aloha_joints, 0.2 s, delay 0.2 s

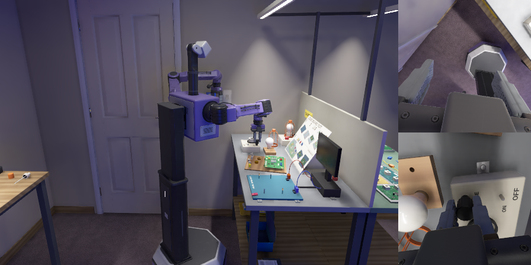R joints 94 13 68 72 76 85 -28, 561 -39 89, 0 -1 -100, -86 50 0, 27. L joints 152 61 38 103 -28 -110 65, 470 350 325, 0 0 -100, 0 -100 0, 94. Torso joints 834. Base. Camera -794 -1435 731, 50 82 -29, 85 -53 -1
[2.650, 1.059, 0.667, 1.791, -0.490, -1.922, 1.128, 1.00, 1.641, 0.230, 1.189, 1.249, 1.324, 1.487, -0.497, 0.28, 0.834, 0.000, 0.000, 0.000]

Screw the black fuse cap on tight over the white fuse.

[2.647, 1.057, 0.668, 1.788, -0.490, -1.921, 1.126, 1.00, 1.605, 0.237, 1.238, 1.258, 1.258, 1.514, 0.474, 0.24, 0.833, 0.000, 0.000, 0.000]
